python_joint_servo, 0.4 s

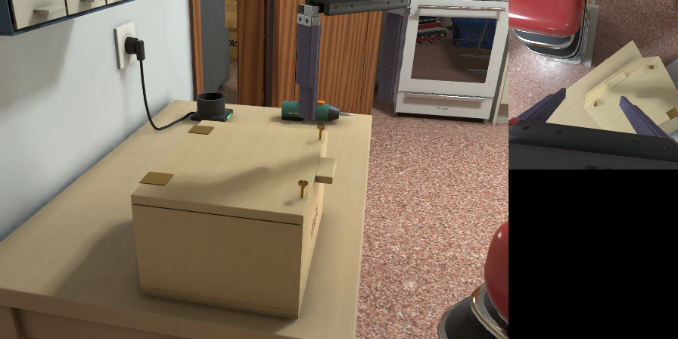R joints -43 2 119 0 59 43, 332 286 210, 1 0 -100, 0 100 0, 128. Camera -163 745 421, 77 -48 -43, -53 -85 0
arm.servo_j([-0.746, 0.042, 2.069, -0.006, 1.027, 0.748])
arm.gripper.move(0.128)

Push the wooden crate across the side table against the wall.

arm.servo_j([-0.978, -0.097, 2.235, -0.149, 0.921, 1.015])
